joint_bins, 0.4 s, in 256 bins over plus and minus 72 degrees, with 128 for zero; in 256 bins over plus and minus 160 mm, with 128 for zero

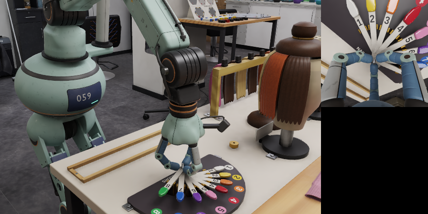R joints 12 58 63 7 53 62, 602 -123 36, -2 7 -100, 19 -98 -7, 11, tips 0 -13 132, 12 5 133, -13 7 133. Torso joints 274. Base. Camera 995 -644 448, -62 70 -36, 75 67 1

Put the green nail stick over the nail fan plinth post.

128 128 128 128 128 128 42 128 121 129 135 131 129 122 132 129 128 128 128 128
